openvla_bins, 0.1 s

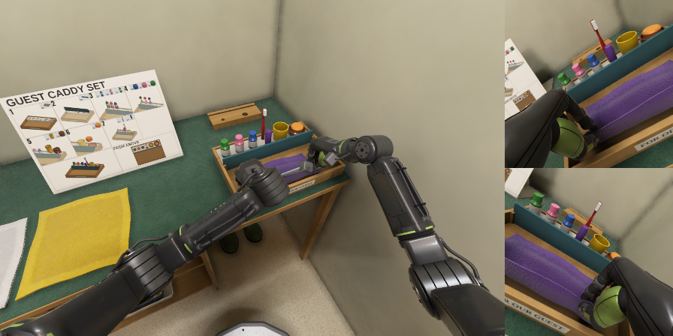R 187 -13 726, -20 56 80, -41 -79 45, 2, tips 15 32 123, 17 48 125, 4 50 124, -12 46 121, -27 49 110. L 15 48 675, 5 50 87, 41 78 -47, 6, tips 14 -34 123, 19 -48 125, 4 -62 124, -12 -50 122, -28 -52 109. Base. Head 0 48. Camera 601, 0 -67 -75

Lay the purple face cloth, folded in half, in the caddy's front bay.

128 128 128 128 128 128 0 128 122 130 128 137 130 128 133 129 128 134 129 128 133 128 128 128 128 128 128 128 0 127 136 130 129 119 130 128 127 129 128 125 128 128 123 128 128 128 128 128 128
